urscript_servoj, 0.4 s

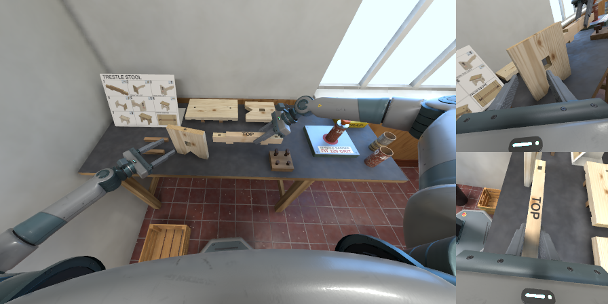R joints 82 50 -106 94 -59 41 -61, 620 -181 122, 6 64 -76, 99 -10 -1, 30. L joints 5 58 -33 109 142 -9 71, 593 256 126, 71 -68 -18, -70 -67 -25, 70. Torso joints 836. Base. Head -4 54. Camera 128 -4 702, 58 -4 -81, -7 -100 0
servoj([1.4311, 0.8797, -1.8570, 1.6484, -1.0356, 0.7153, -1.0672]) # right
rq_move(195) # right
servoj([0.0934, 1.0039, -0.5765, 1.8967, 2.4779, -0.1646, 1.2457]) # left
rq_move(116) # left
set_torso([0.836])
set_base([0.000, 0.000, 0.0000])
set_head([-0.0690, 0.9421])

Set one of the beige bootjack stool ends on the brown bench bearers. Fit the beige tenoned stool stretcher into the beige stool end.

servoj([1.4333, 0.8797, -1.8578, 1.6497, -1.0354, 0.7159, -1.0651]) # right
rq_move(254) # right
servoj([0.5597, 0.9992, -0.7704, 1.4663, 2.3593, -0.9413, 1.4173]) # left
set_base([0.000, 0.000, 0.0002])
